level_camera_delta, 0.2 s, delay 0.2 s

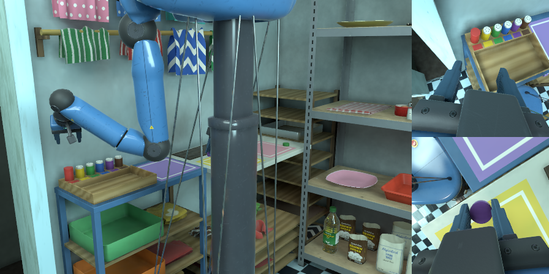R 17 522 1787, -30 94 -14, -42 0 91, 36. L -493 337 1351, -21 71 68, 95 0 30, 60. Base. Camera 1323, 0 24 97, 100 1 0

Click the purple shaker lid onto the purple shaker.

R415485487500500501490 L500500500 B500500500
